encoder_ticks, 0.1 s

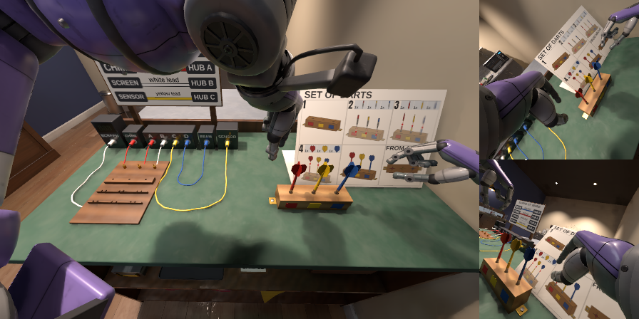R joints 63 54 -22 89 123 -56 -47, 562 -207 155, 19 65 -73, 51 57 64, 10, tips 15 29 124, 15 65 125, 7 44 74, -10 40 66. L joints 150 41 -95 132 81 -82 84, 420 60 236, 2 0 -100, -99 14 -2, 16, tips 15 -25 124, 15 -68 125, 7 -43 74, -10 -40 66. Torso joints 415. Base. Head 23 42. Camera 169 32 423, 68 29 -67, 39 -92 0
2770,2657,1797,3058,3444,1407,1510,10,15,29,124,15,65,125,7,44,74,-10,40,66,3752,2520,972,3549,2974,1117,3008,16,15,-25,124,15,-68,125,7,-43,74,-10,-40,66,415,0,0,2048,2309,2526

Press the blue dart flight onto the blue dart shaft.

2769,2656,1796,3054,3446,1404,1507,10,15,29,124,15,65,125,7,44,75,-10,40,66,3759,2555,975,3574,2996,1104,3007,16,15,-25,124,16,-69,125,7,-43,74,-10,-40,65,417,0,0,2048,2309,2526
